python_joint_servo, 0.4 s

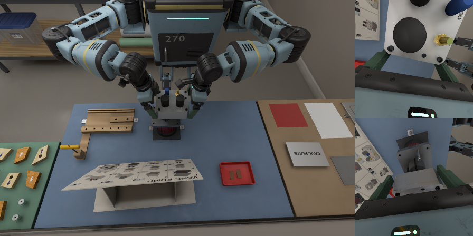R joints 110 46 -89 113 98 -79 -22, 442 -152 1039, 2 24 -97, -100 3 -1, 107. L joints 115 20 -95 99 -80 74 168, 445 -7 1037, -1 -23 -97, -100 1 1, 107. Torso joints 474. Base. Camera 880 -94 1643, -52 5 -85, 6 100 2
right.servo_j([1.921, 0.810, -1.547, 1.974, 1.703, -1.378, -0.383])
right.gripper.move(0.107)
left.servo_j([2.003, 0.348, -1.652, 1.731, -1.395, 1.286, 2.925])
left.gripper.move(0.107)
torso.move(0.474)
base.move(0.000, 0.000, 0.000)

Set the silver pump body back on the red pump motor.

right.servo_j([1.899, 0.889, -1.524, 2.011, 1.734, -1.339, -0.442])
right.gripper.move(0.102)
left.servo_j([1.990, 0.259, -1.632, 1.693, -1.415, 1.221, 2.976])
left.gripper.move(0.103)
